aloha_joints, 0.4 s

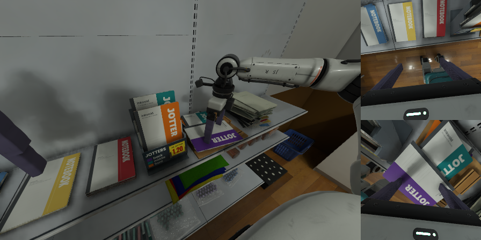R joints 125 65 -120 107 -76 89 9, 425 -348 75, 1 0 -100, 48 -88 0, 128. L joints 149 39 -109 107 -43 97 -117, 333 166 263, 0 0 -100, 0 -100 0, 128. Torso joints 392. Base. Head -28 36. Camera 147 -40 417, 71 -38 -59, -47 -88 0
[2.593, 0.685, -1.909, 1.865, -0.743, 1.701, -2.044, 1.00, 2.190, 1.142, -2.087, 1.863, -1.325, 1.550, 0.150, 1.00, 0.392, 0.000, 0.000, 0.000, -0.486, 0.633]

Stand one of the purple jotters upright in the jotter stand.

[2.594, 0.685, -1.908, 1.866, -0.742, 1.702, -2.042, 1.00, 2.225, 1.219, -2.061, 1.865, -1.297, 1.570, 0.147, 0.68, 0.392, 0.000, 0.000, 0.000, -0.485, 0.633]
